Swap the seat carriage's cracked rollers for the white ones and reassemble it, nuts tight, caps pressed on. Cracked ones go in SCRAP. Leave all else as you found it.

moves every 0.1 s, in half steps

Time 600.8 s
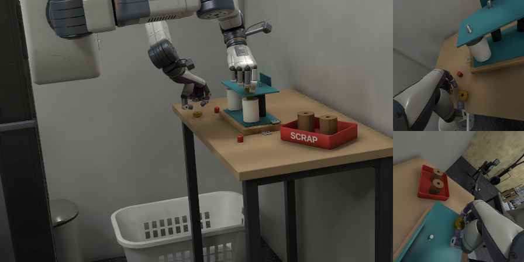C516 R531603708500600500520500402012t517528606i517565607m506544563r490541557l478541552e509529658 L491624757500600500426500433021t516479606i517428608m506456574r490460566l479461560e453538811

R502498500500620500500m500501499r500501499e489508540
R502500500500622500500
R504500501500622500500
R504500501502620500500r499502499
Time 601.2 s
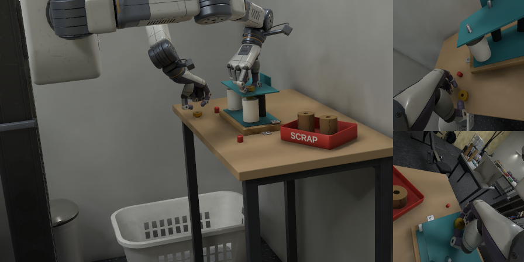C516 R531603709500600499437499423013t517528606i517566607m506545562r490542556l478541551e508532663 L491624757500600500426500433021t516479606i517428608m506456574r490460566l479461560e453538811

R504500501502618500500
R504498499502620500500
R504500499502620500500
R504500499502622499500
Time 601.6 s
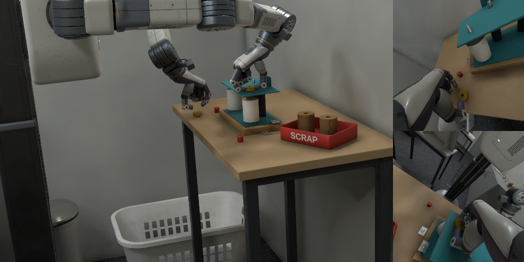C516 R532603709500600499401500489013t517528606i517566607m506545562r490543556l478542551e510537655 L491624757500600500426500433021t516479606i517428608m506456574r490460566l479461560e453538812

R502498499502620499500e515494389
R502498499502620500500
R502498499502620500500
R503500497502622499500
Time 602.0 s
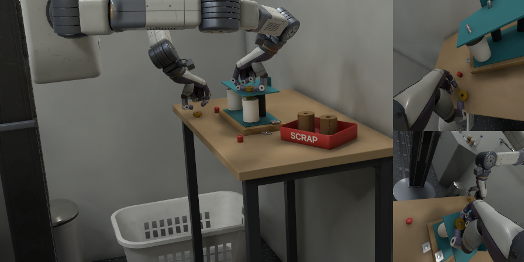C516 R532603709500600499422501562013t517528606i517566607m506545562r490543556l478542551e512536634 L491624757500600500426500433021t516479606i517428608m506456574r490460566l479461560e453538811

R503498497502622499500
R503498497502618499500
R500498498504598499500
R500498498504576499500
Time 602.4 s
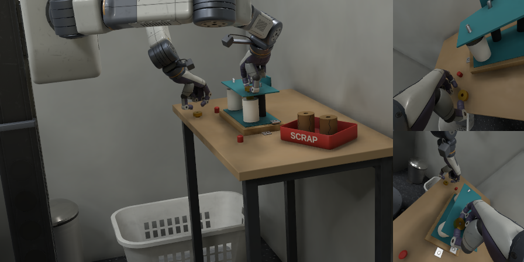C516 R532603708500600499480501598012t517528606i517566607m506545562r490543556l478542551e509529616 L491624757500600500426500433021t516479606i517428608m506456574r490460566l479461560e453538811

R500498500504544499500
hold
hold
hold
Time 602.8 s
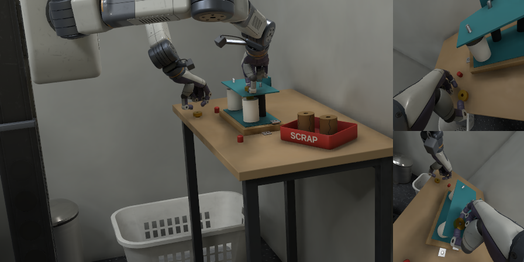C516 R533603708500600500494500600012t517528606i517566607m506545562r490543556l478542551e508525614 L491624757500600500426500433021t516479606i517428608m506456574r490460566l479461560e453538811

R500498500500490498500t500504498i501493497
R500498500499476498500t500501499i500498499
R500500502498446500500t500499500i500501500
R500500502500416500500t499496500i500503500
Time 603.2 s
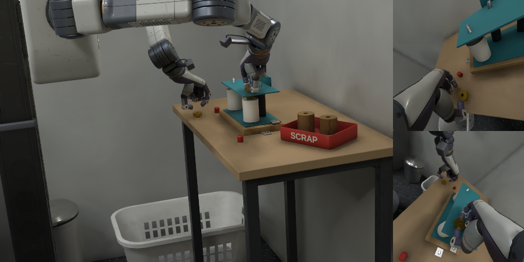C516 R533603708501600499478501598014t518527606i517567608m506545562r490543556l478542551e509528615 L491624757500600500426500433021t516479606i517428608m506456574r490460566l479461560e453538811

R500500502500392500500i500503500
R500500502500382500500
R497500503500376500500
R496500501500376500500
